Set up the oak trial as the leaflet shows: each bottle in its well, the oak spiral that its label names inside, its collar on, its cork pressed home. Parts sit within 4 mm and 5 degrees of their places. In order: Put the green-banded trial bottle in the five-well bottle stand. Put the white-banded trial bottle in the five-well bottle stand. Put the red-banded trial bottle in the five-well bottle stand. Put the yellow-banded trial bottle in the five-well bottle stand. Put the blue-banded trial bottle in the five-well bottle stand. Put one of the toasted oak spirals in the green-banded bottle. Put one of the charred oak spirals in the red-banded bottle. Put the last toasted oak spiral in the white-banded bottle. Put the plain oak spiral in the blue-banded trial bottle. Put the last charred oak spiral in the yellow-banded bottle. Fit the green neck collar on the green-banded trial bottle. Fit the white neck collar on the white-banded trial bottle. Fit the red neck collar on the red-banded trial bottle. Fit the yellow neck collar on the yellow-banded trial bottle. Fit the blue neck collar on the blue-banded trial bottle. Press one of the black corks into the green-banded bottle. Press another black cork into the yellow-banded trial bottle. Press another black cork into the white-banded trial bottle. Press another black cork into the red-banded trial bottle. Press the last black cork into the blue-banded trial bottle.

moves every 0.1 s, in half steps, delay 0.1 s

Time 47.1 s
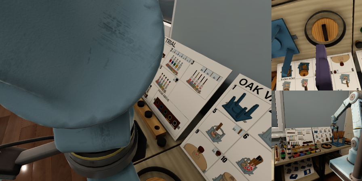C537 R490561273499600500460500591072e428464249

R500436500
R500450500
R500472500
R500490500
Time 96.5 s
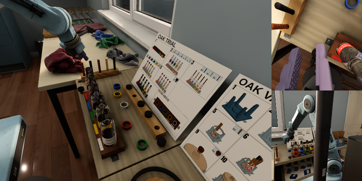C537 R440578414523590538587499450022e375490348

R450522589487512509500
R454528584489512508500
R471542552492508506500
R490552517
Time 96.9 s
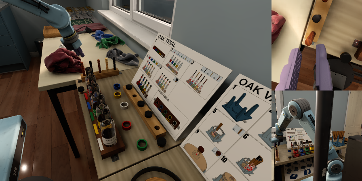C537 R430584432520594527582499443022e367499367

R500536500
R500514500
hold
hold
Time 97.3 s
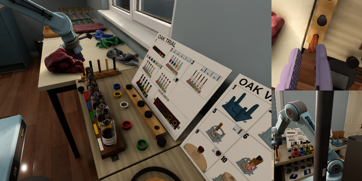C537 R430590433520594526582499443022e367502371

R498510497
R495522496
R494528499
R498526501502500499477
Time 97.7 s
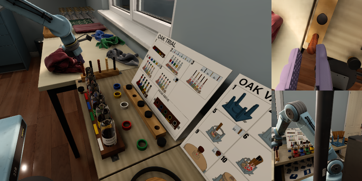C537 R429594433520594527582499443022e367502372

R498516501
hold
R497500502
hold
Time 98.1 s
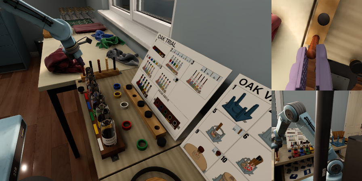C537 R429596433520594527582499443012e368503373

hold
hold
hold
hold
R500472500
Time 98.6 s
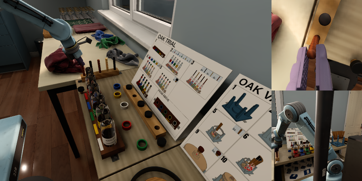C537 R428596433520594527582499443012e368503373

R500440500
R500412500
R501398502
R502390499
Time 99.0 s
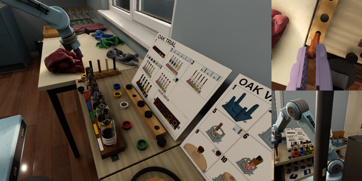C537 R428582433520594527582499443012e365500369

R502392496
R511398480500504500500
R519408462500508500500
R531430436498514501500
